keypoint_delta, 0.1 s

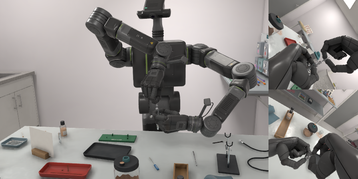R 73 294 931, -3 100 -2, -46 -3 -89, 0, tips 18 37 106, 19 53 108, 6 45 63, -10 43 56, -22 41 51. L 70 325 939, -70 -21 68, 70 -2 72, 0, tips 18 -36 106, 19 -55 108, 7 -45 62, -11 -43 55, -23 -42 51. Base. Camera 502, -1 24 97, 100 4 0

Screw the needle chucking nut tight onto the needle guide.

R500500498t501505498i501495498m500500500r500499500l501500500 L500500500500500501500500501t502480488i505520483m500500499r500500500l501500499
